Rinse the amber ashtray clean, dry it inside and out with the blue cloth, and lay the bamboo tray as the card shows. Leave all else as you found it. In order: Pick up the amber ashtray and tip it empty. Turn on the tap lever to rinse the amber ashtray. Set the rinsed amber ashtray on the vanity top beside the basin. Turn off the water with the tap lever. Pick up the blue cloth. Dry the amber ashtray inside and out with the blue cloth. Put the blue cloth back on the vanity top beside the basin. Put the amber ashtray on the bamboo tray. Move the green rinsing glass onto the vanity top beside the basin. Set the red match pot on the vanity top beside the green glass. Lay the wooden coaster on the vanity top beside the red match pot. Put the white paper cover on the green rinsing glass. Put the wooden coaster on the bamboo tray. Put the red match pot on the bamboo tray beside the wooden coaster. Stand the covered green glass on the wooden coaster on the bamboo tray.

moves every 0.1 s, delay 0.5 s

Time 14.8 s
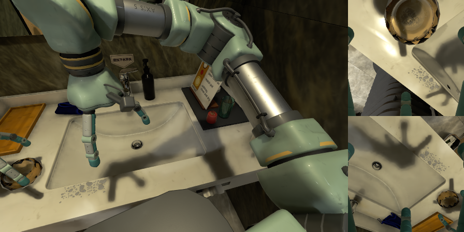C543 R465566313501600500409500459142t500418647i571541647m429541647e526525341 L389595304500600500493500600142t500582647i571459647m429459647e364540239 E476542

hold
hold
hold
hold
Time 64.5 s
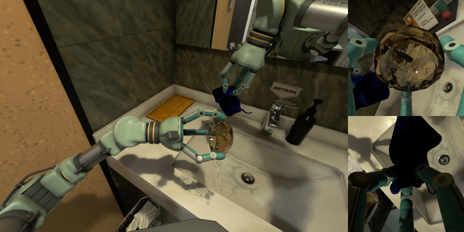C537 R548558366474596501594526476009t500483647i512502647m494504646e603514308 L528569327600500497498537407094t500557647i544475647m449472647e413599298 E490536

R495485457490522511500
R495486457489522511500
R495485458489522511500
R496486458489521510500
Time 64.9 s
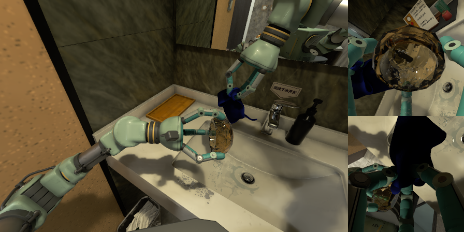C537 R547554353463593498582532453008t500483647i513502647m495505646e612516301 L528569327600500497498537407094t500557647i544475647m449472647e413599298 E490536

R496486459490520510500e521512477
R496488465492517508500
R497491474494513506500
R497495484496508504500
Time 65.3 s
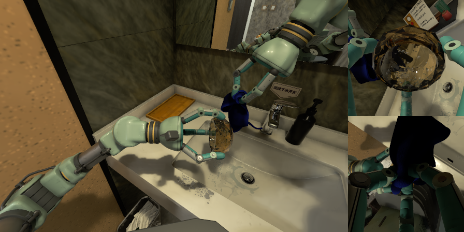C537 R545550340452588498564534431009t500483647i513501647m496505645e621520294 L528569327600500497498537407094t500557647i544475647m449472647e413599298 E490536

R498497492
hold
hold
hold
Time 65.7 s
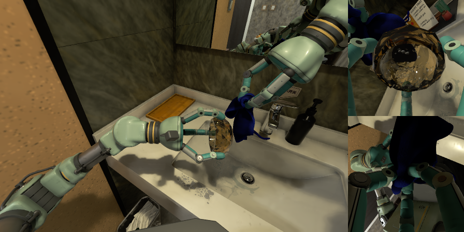C537 R544546328444583501546532417009t500483647i513501647m496505645e627523287 L528569327600500497498537407094t500557647i544475647m449472647e413599298 E490536

hold
hold
R499498500
hold
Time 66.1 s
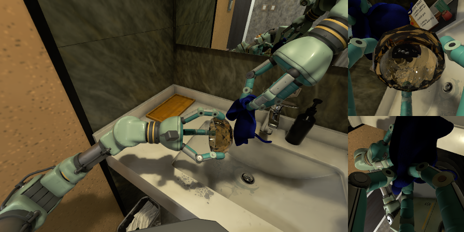C537 R544545327443582501542531415009t500483647i513500647m496505645e628524286 L528569327600500497498537407094t500557647i544475647m449472647e413599298 E490536

hold
hold
hold
R499499498
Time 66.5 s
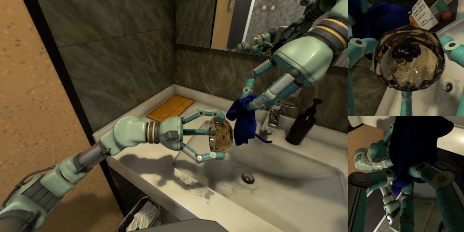C537 R544545327443582501542531415009t500483647i513500647m496505645e628524286 L528569327600500497498537407094t500557647i544475647m449472647e413599298 E490536

R499500498
R497502498
R495506499
R492510498
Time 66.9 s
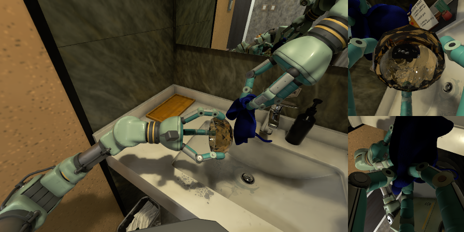C537 R544545327443582501543531415009t500483647i513500647m496505645e628524286 L528569327600500497498537407094t500557647i544475647m449472647e413599298 E490536

R490514498
R489516498
R490515498501501500500
R492511498 Li474515493m531516494
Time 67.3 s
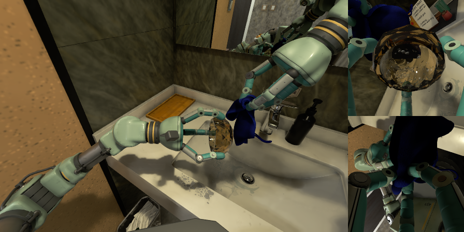C537 R543546327443582501543531415009t500483647i513500647m496505645e628524286 L528569327600500497498537407094t500557647i544475647m449472647e413599298 E490536

R494507498 L499498498489500500500
L499498498470500501500
L499498498451500502500
L499498498440500502500
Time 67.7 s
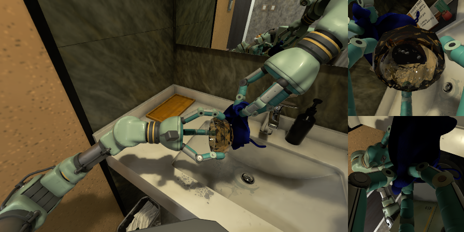C537 R540552327443582501543531415009t500483647i514500647m496505645e628526287 L528569327600500497498537407094t500557647i544475647m449472647e413599298 E490536

R499498499 L500498498435500502500
L499498499434500502500
L499497499434500502500
L499498499434500502500
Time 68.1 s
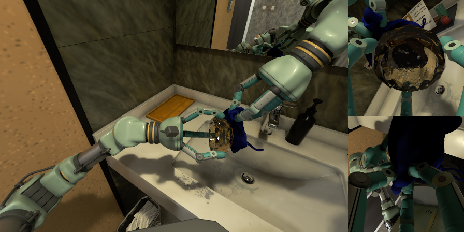C537 R539554327443582502542531415009t500483647i514500647m496505645e628526288 L528569327600500497497512401094t500557647i543475647m449472647e413598298 E490536

L499498498433500502500
L500498498433500502500
L499497498433500502500e493481505
L499498498434500503500
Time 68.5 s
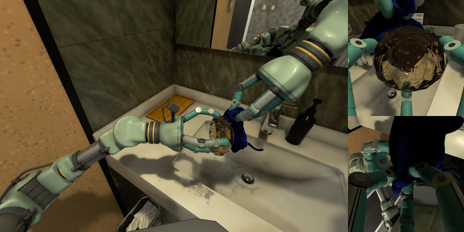C537 R539554327443582502542531415009t500483647i514500647m496505645e628526288 L528569327600500497498443418094t500557647i543474647m449472647e411595299 E490536

L499497499434500503500
L499498499434500503500
L499498499434500502500i472516493m530518495
L499498499434499502500
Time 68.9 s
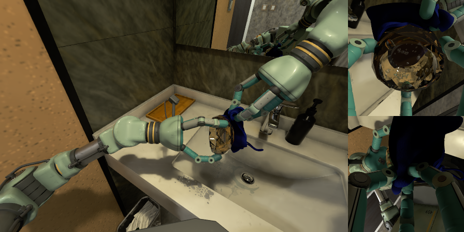C537 R539554327443582502542531415009t500483647i514500647m496505645e628526288 L528569327600500497499402479094t500556647i544474647m450471647e409591300 E490536

L499497499434499502500
L499497498434500502500
L499498498434500502500
L499498498434500502500m529519495
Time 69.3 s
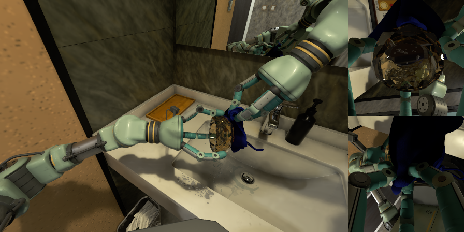C537 R539554327443582502542531415009t500483647i514500647m496505645e628526288 L528569327600500497502413550094t500556647i545474647m451470647e406584301 E490536

L499498499434500502500
L500497499434500502500
L500497499434500502500i470515493m528519495
L499498499434500502500
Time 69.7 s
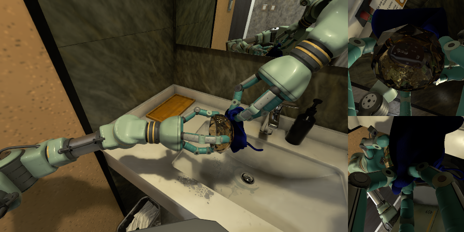C537 R539554327443582502542531415009t500483647i514500647m496505645e628526288 L528569327600500497502470595094t500556647i545474647m451470647e404578302 E490536

L499498499434500502500
L499498498434500502500
L499498498434500502500
L499497498434500502500i472514494m529516495
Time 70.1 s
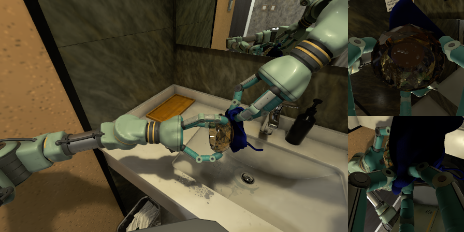C537 R539554327443582502542531415009t500483647i514500647m496505645e628526288 L528569327600500497502543590094t500556647i545475647m451471647e404571303 E490536

L499498499434500502500
L499497499434500502500
L499498499445500502500
L499497499465500501500
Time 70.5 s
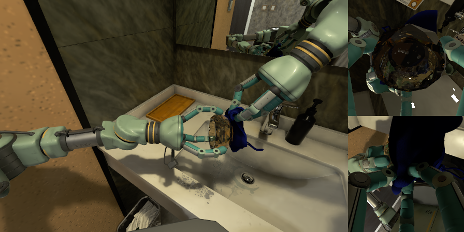C537 R539554327443582502542531415009t500483647i514500647m496505645e628526288 L528569327600500498501593537094t500557647i544475647m450473647e403566304 E490536

hold
hold
hold
hold
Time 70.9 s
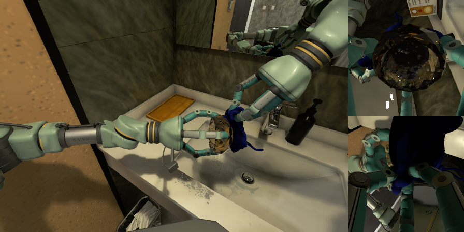C537 R539554327443582502542531415009t500483647i514500647m496505645e628526288 L528569327600501497499594466094t500558647i544475647m449473647e404560305 E490536

L500498498
R499499498500500501500 Li474514494m531515495
R501500498500500503500
R504502498500500505500
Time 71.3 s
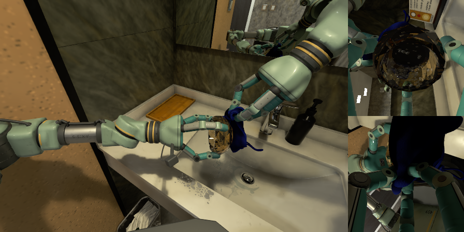C537 R539554327443582502542531415009t500483647i514500647m496505645e628526288 L528569327600501497498588453094t500557647i543475647m449473647e404559305 E490536

R510505498500500509500
R513508498501500513500
R512513498501500515500
R508516498501500515500
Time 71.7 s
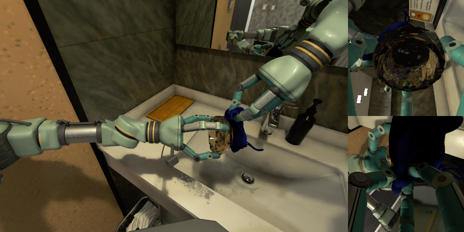C537 R539554327442582502542532415009t500483647i513500647m496505645e628527288 L528569327600501497498588453094t500557647i544475647m449473647e404559305 E490536

R503519498500500514500
R500519499500500512500
R499516499500500510500
R499511499501500507500 L499498499503500499500
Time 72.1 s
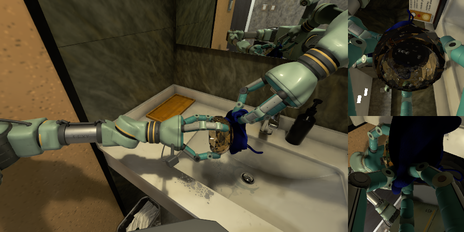C537 R542556327433574502538537415009t500483647i513500647m496505645e633535283 L529569327600501497498588453094t500557647i544475647m449473647e404559305 E490536

R499506498 L499498498520500499500
Ri456482460 L499498498541500498500
L499498498557500498500
L499498499564500497500
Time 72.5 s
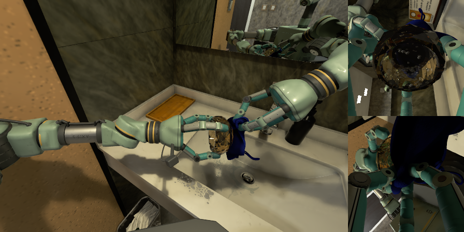C537 R543562327423564502533542415009t500483647i513500647m496505645e637544279 L528569327600501497498588453094t500557647i544475647m449473647e404559305 E490536

L499498499565500497500
L499498499566500497500
L499498499566500498500
L499498499566500498500
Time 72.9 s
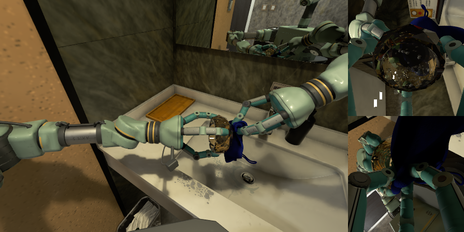C537 R543564327421561502532543416009t500483647i513500647m496505645e638546278 L528569327600500497499599486094t500558647i544475647m450473647e403562305 E490536

L499498499566500498500
L499497498566500497500
L499498498566500497500
L499498498566500497500
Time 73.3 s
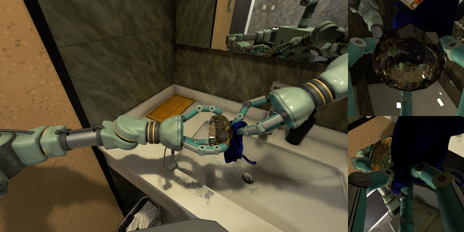C537 R543564327421561502532543416009t500483647i513500647m496505645e638546277 L528569327600500497502583556094t500557647i544475647m450472647e403567304 E490536

L499498498566500497500i472515494m529516495
L500498498566500497500
L500498499566500497500
L500498499566500498500
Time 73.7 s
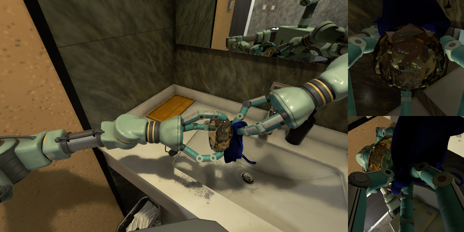C537 R543564327421561502532543416009t500483647i513500647m496505645e638546277 L528569327600500497503523597094t500557647i545475647m451472647e404573303 E490536

L499498499566499497500
L499498499567499497500i471514493m528518495
L499498498567500497500
L499498498567500498500
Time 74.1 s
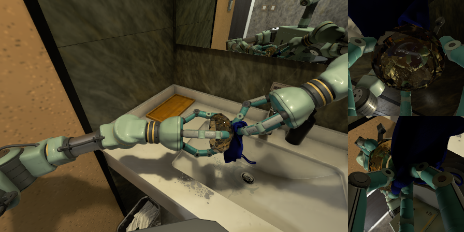C537 R543564327421561502532543416009t500483647i513500647m496505645e638546278 L528569327600500497503451587094t500557647i545475647m451471647e405579302 E490536

L499498498566500498500
L500498499563500497500
L500498499545500498500
L499498499526500498500
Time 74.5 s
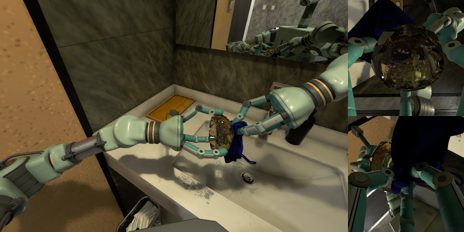C537 R543564327421561502532543416009t500483647i513500647m496505645e638546278 L528569327600500497501405531094t500556647i545474647m451471647e407586301 E490536

hold
hold
L500497498500500500500
hold
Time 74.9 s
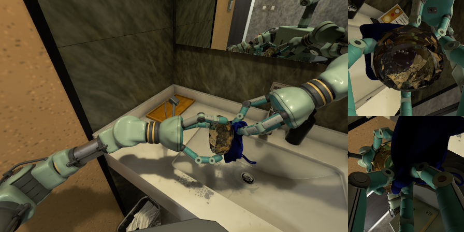C537 R543564327421561502532543416009t500483647i513500647m496505645e638546278 L528570327600500497499407463094t500556647i544474647m450471646e409592300 E490536

hold
L499498498
Li473517493m530518495
R502495499500500500500
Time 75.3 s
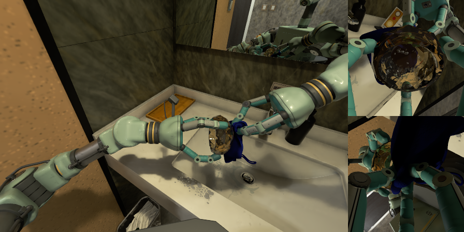C537 R543564327421561502532543416009t500483647i513500647m496505645e638546278 L528569327600500497499411455094t500556647i544473647m449471646e410593299 E490536

R508489498500500498500
R517479499500499494500 L497500499501500502500
R527468500502498490500 L494503499501500506500
R526469502505494489500t500529481i460484468m528481471 L489509500501500514500
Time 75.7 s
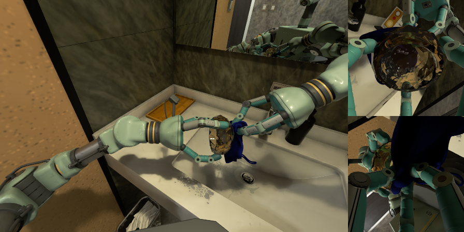C537 R543564327421561502532543416009t500483647i513500647m496505645e638546278 L528569327600500498499411455094t500556647i544474647m449471646e410593300 E490536

R517480504508489490500t500524486i466488476m523485479e493479508 L483515501501500523500
R505495506511484493500t500521489i470490481m519487484e491483513 L478521501501500530500
R496504508513481495500t500518491i473492485m516489487 L474524502501500534500
R493508509514480496500 L473526502501500536500
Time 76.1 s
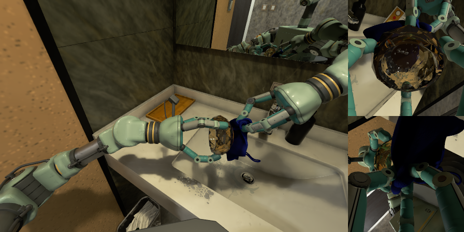C537 R548559327424566502535542416009t500483647i513500647m496505645e637544277 L528570327600502497501411455094t500556647i544474647m449471646e409591300 E490536

R492509509514480496500 L473526503501499536500
R492509509514480496500 L475524502498495534500
R492510509514480496500 L477521502494488529500
R492509509514480496500 L481516501489480521500
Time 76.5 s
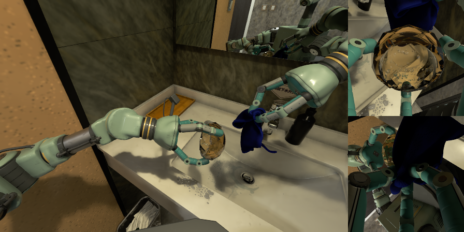C537 R552556329431572498550546427010t500482647i513502647m495505646e635539280 L522578328595531497526415454094t500556647i544474647m450471646e403575302 E490536

R491509508514480496500i474489484 L485510501486474513500
R491509508514481497500 L489506500485470507500
R491509509514481497500 L491503500484468504500
R492509509514481497500 L492503500484468502500
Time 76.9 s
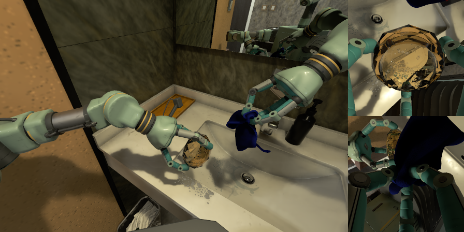C537 R550559332435576495567554448010t500482647i512503648m494506646e632536285 L514588329577564500558430458094t500556647i544474647m450471646e402555304 E490536

R492509509514480496500 L492503500484467502500
R492510508514480496500 L492503500484467502500
R491509508514480496500e488492514 L493502499484467503500
R492509508514480496500 L493502500484467503500
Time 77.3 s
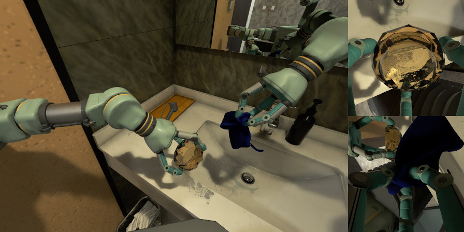C537 R547563335439579493578557473010t500482647i511504648m493505646e629534290 L509591330567574511575434490094t500556647i544474647m450471646e402548304 E490536

R492509509514480496500 L493503500484467503500
R493509508514480497500 L493503500485467502500e511491504
R493508506514480498500 L493503500485468502500e512491504
R494505504514480500500 L493502500485468502500m531517495
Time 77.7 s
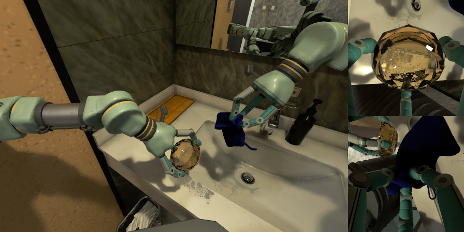C537 R545567339444583492583556500010t500483647i511505648m492505646e626533294 L507593330559578520573438529094t500556647i544474647m450471646e403545304 E490536

R496503501514480501500 L493502500484468503500
R497501499514480502500 L493502500484467503500
R498500498513479502500 L493502501484467503500
R497500498513479503500 L493503501484467502500
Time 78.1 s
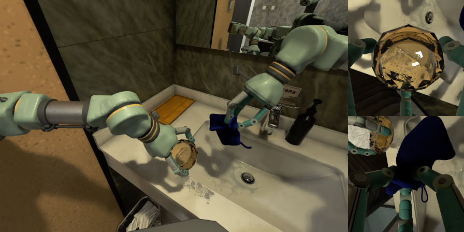C537 R543570342449586493582551527010t500483647i510505648m491504646e623531297 L504595331548584526557448563094t500556647i544474647m450471646e407542305 E490536

R497500498513479503500 L493503501485468502500
R497500499513480503500 L492503501485468502500
R498500498513480503500 L493503501485468503500
R498500498513479503500e500501501 L493502502484467503500
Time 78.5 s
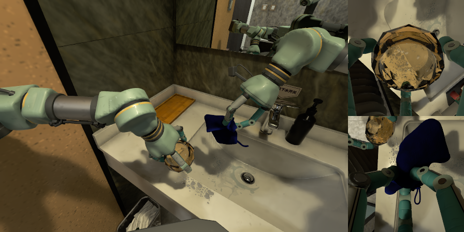C537 R542571342449586495572546552010t500483647i509506648m490503646e623532298 L502597332536590525530463588094t500556647i544474647m450471647e411540307 E490536

R498501498513479503500 L493502502484467503500
R498501498513479503500 L492503502484467502500
R497500499513479503500 L492503501485468502500
R497500499513479503500 L492508502486471504500
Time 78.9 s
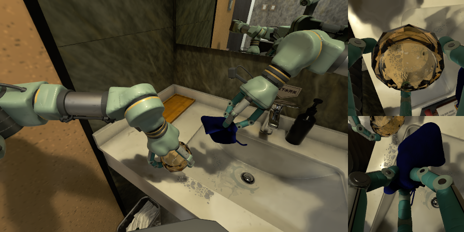C537 R541572342447585495556539573010t500483647i509506648m490503646e623534298 L499598332525595520497480598094t500556647i544474647m450471647e415539308 E490536

R497500499513480503500 L491515503488476507500
R497501498513480503500 L491524504491483509500m529518495
R498500498513480503500 L491528505495491510500
R498500498512482503500 L492527504497496509500
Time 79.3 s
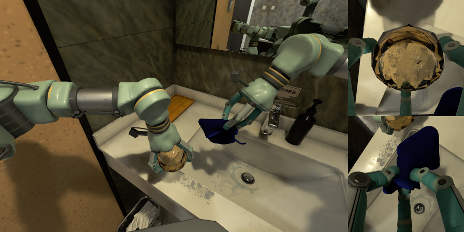C537 R541573342445583495535529589010t500483647i508507648m489502646e624535298 L497601333517598510461497592094t500556647i544475647m450471647e419540310 E490536

R498499498510485502500 L494521503499499507500
R498499499507490501500 L495513501499500505500
Rt500519490i477483482m525491484 L497506500
Rt500522488i474481478m528489480
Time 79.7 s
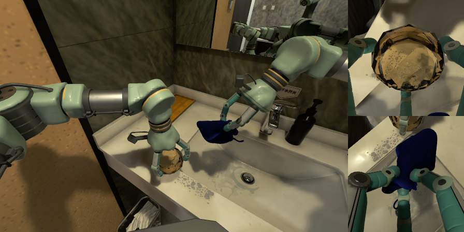C537 R540573342443582494513516598010t500483647i507507647m489501646e624536298 L494608334507600502441503581094t500556647i544474647m450471647e423543311 E490536

Rt500525486i471479474m532487476
Rt500528483i468478469m535485471
Rt500530480i465476464m538484467
Rt500533477i463475459m540482462
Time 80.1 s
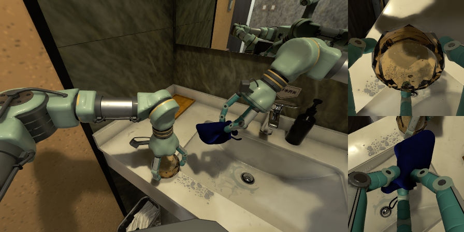C537 R540574342443582493499507600010t500483647i507508647m489501646e624537298 L492614335500600500440500580094t500556647i544474647m450471647e426545312 E490536

Rt500530480i465476464m538484467
Rt500525485i471479473m533487475
Rt500519490i477483481m526490483
Rt500516492i480485485m523493487
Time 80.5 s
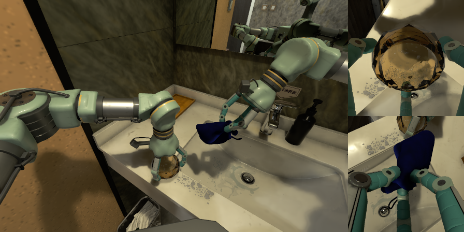C537 R540574342443582493499507600009t500484646i506507647m489501646e624537298 L492614336500600500441500580094t500556647i544474647m450471647e427545312 E490536

L499498499
Rm523492486 L500500499
L500502499
L500504499
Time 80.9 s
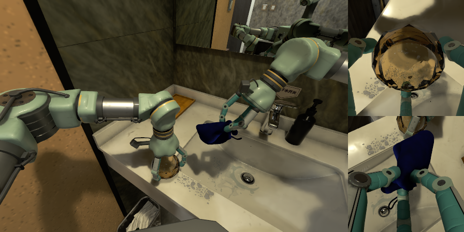C537 R540574342443582494499507600009t500484646i506508647m489501646e624537298 L492614336500600500441500580094t500556647i544474647m450471647e427545312 E490536

L499504499
L499504499
L499504499
L499504499
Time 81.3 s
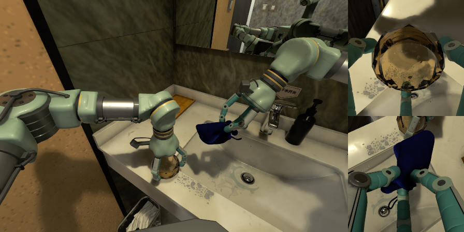C537 R540574342443582494499507600010t500483647i506508647m488501646e624537298 L492615336500600500441500580094t500556647i544474647m450471647e427545312 E490536

L499497499i472515493
L499497499
hold
hold
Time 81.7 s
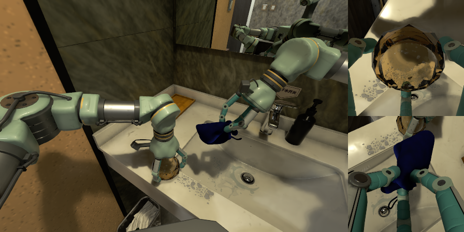C537 R540574342443582494499507600010t500483647i506508647m488501646e624537298 L492617336500600500441500580094t500556647i544474647m450471647e427547313 E490536

hold
hold
L500499499t500482499i476513495m526515497
Lt500493500i490506499m511506500
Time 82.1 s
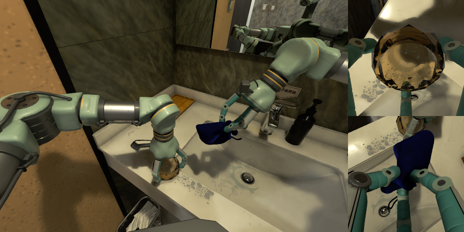C537 R540574342443582494499507600010t500483647i506508647m488501646e624537298 L492617336500600500441500580094t500556647i544474647m450471647e427547313 E490536

Lt500501500i501500500m499500500
Lt500502500i502499500m498499500
Lt500503500i502498500m497499500
Lt500503500i503498500m497498500
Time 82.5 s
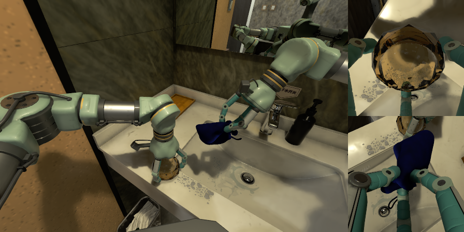C537 R540574342443582494499507600010t500483647i506508647m488501646e624537298 L492617336500600500441500580094t500556647i544474647m450471647e427547313 E490536

Lt500509500i512493500m492495500
Li511494500m494496500
Lt500505500m497498500
hold
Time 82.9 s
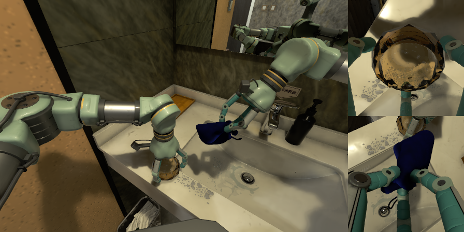C537 R540573342443582494499507600010t500483647i506508647m488501646e624537299 L493617336500600500441500580100t500559647i547473647m448470647e427547313 E490536

hold
hold
hold
hold
